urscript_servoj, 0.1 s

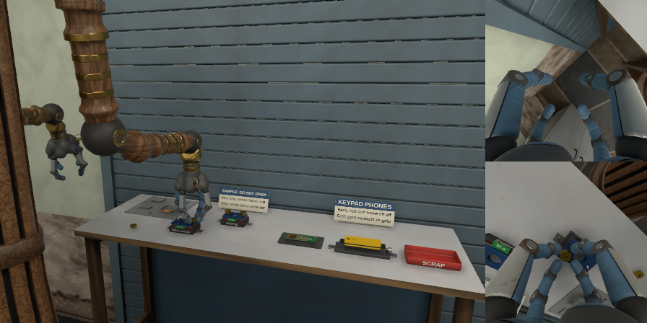R joints -71 7 55 80 -6 -84 -87, 524 -55 54, 0 0 -100, -24 97 0, 33, tips 0 -26 179, 26 0 179, 0 26 179, -26 1 179. L joints -9 -33 32 118 2 -66 98, 348 534 169, 30 34 -89, 43 -88 -19, 80, tips 0 50 179, 50 0 179, 0 -49 179, -50 0 178. Torso joints 706. Base. Camera -328 -1056 571, 73 65 -23, 66 -75 0
servoj([-1.2411, 0.1154, 0.9513, 1.3965, -0.0970, -1.4640, -1.5134]) # right
rq_move(212) # right
set_thumb([0.000, -0.026, 0.179]) # right
set_index([0.026, 0.000, 0.179]) # right
set_middle([0.000, 0.026, 0.179]) # right
set_ring([-0.026, 0.001, 0.179]) # right
servoj([-0.1606, -0.5711, 0.5522, 2.0559, 0.0410, -1.1523, 1.7151]) # left
rq_move(151) # left
set_thumb([0.000, 0.050, 0.179]) # left
set_index([0.050, 0.000, 0.179]) # left
set_middle([0.000, -0.049, 0.179]) # left
set_ring([-0.050, 0.000, 0.178]) # left
set_torso([0.706])
set_base([0.000, 0.000, 0.0000])

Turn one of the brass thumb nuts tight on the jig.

servoj([-1.2412, 0.1135, 0.9525, 1.3973, -0.0890, -1.4601, -1.5144]) # right
rq_move(213) # right
set_thumb([0.000, -0.026, 0.178]) # right
set_index([0.026, 0.000, 0.178]) # right
set_ring([-0.026, 0.000, 0.179]) # right
rq_move(150) # left
set_index([0.051, 0.000, 0.179]) # left
set_middle([0.000, -0.050, 0.179]) # left
set_ring([-0.049, 0.000, 0.179]) # left
